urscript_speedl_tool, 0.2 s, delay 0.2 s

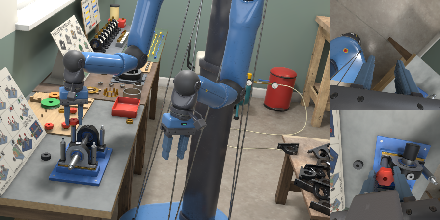R -262 703 1400, 0 100 0, 96 0 28, 34. L 85 653 1133, -8 99 -11, -90 -12 -42, 40. Base. Camera 832, 4 41 91, 100 -9 0

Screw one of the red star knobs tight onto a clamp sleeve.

speedl(in_tool([0.002, 0.000, 0.002, 0.00, 0.00, 0.57]), a=5) # right
rq_move(121) # right
speedl(in_tool([0.000, 0.000, 0.000, 0.00, 0.00, 0.00]), a=5) # left
rq_move(145) # left
set_base([0.000, 0.000, 0.00])
